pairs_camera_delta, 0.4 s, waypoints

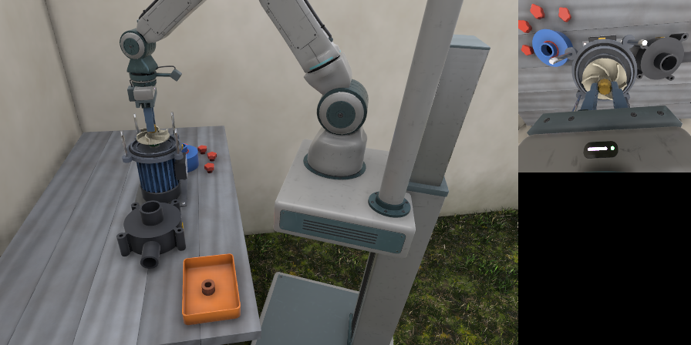R -312 -137 973, -2 85 52, 18 52 -84, 25. Base. Camera 1401, 2 -85 -52

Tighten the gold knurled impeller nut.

position x=+1 y=+1 z=+1 rotation rx=+0.0 ry=+3.3 rz=+1.8 grip=+11 | base forward=+0 left=+0 turn_left=+0.0
